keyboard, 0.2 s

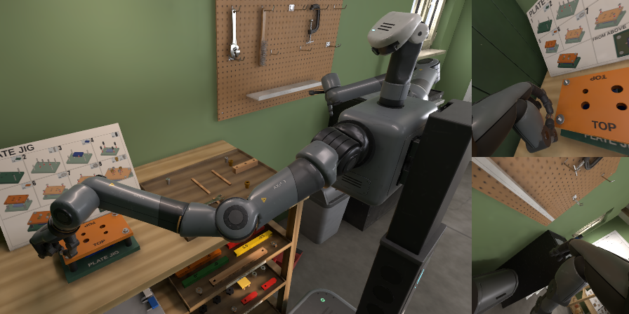R 485 482 1393, 30 93 21, 27 -29 92, 96, tips 17 -13 122, 29 106 123, 6 107 125, -18 107 121. L -442 598 539, -1 100 0, 97 1 -23, 1, tips 17 -33 107, 25 -57 108, 6 -44 65, -13 -42 58. Base. Camera 687, 1 49 87, 100 -1 0

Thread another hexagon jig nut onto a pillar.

L> d1 f2 w2 x1
